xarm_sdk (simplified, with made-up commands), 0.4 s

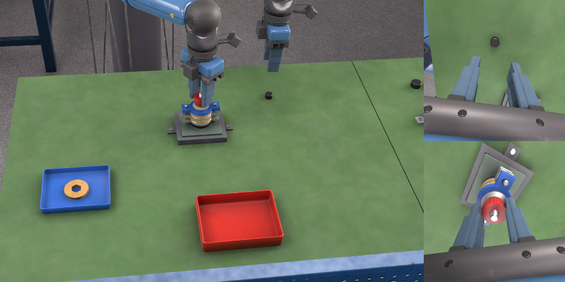R 449 -155 109, 0 0 -100, 99 14 0, 32. L 449 66 122, 0 0 -100, 87 -49 0, 40. Base. Camera 1344 -830 1059, -56 45 -70, 60 80 4
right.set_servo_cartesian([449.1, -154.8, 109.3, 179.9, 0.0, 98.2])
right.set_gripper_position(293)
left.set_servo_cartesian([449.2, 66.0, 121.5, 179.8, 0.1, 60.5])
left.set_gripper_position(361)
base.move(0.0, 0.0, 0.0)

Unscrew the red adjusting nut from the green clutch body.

right.set_servo_cartesian([449.3, -154.8, 109.8, 179.9, 0.0, 147.1])
right.set_gripper_position(0)
left.set_servo_cartesian([449.1, 66.0, 121.6, 179.8, 0.1, 60.5])
base.move(0.1, 0.0, 0.0)
